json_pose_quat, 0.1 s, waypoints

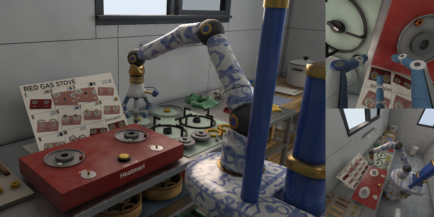R 550 49 112, -2 1 -100, 20 98 1, 63, tips 0 -40 146, 34 20 147, -34 20 147. Base. Camera -424 904 576, 66 -69 -31, -71 -70 4
{"arm": {"position": [0.550, 0.049, 0.112], "rotation": [0.010, -0.100, -0.995, -0.005], "gripper": 0.063, "thumb": [0.000, -0.040, 0.146], "index": [0.034, 0.020, 0.147], "middle": [-0.034, 0.020, 0.147]}, "base": [0.000, 0.000, 0.000]}

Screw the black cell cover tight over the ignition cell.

{"arm": {"position": [0.609, -0.016, 0.086], "rotation": [0.006, -0.090, -0.996, -0.002], "gripper": 0.062}}
